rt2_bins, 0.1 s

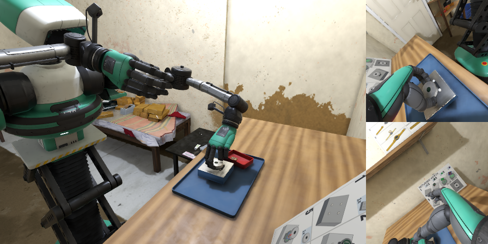R 450 116 399, 43 83 -35, 88 -48 -6, 96, tips 15 -12 123, 21 106 124, 4 106 125, -13 107 122, -28 104 102. L 481 328 53, 0 0 -100, 0 100 0, 43, tips 19 -17 124, 25 -75 125, 6 -75 125, -10 -43 56, -22 -41 51. Base. Camera 851 -250 502, -62 68 -39, 75 66 -3

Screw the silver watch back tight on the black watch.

0 128 128 128 128 128 128 0 128 128 128 128 128 128 128 128 128 128 128 128 128 128 128 128 128 128 128 128 128 134 128 129 128 128 126 128 128 127 128 128 128 128 128 128 128 128 128 128
